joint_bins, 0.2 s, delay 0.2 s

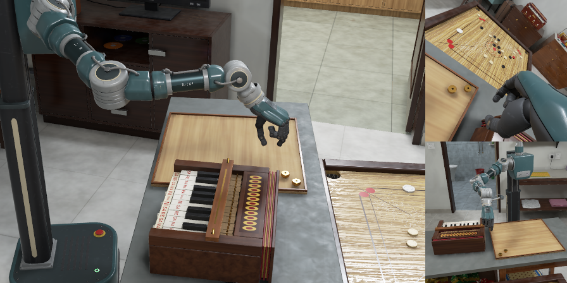R joints 61 58 -51 65 62 -59 13, 663 -472 172, 0 -1 -100, 98 -18 0, 14, tips 15 26 124, 16 67 125, 7 43 73, -10 40 65, -21 39 59. Torso joints 728. Base. Camera 310 -1855 960, 12 86 -49, 99 -12 2

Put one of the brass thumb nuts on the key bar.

130 107 125 107 119 136 129 44 127 120 130 127 136 130 127 128 130 128 129 129 128 128 129 128 128 128 128
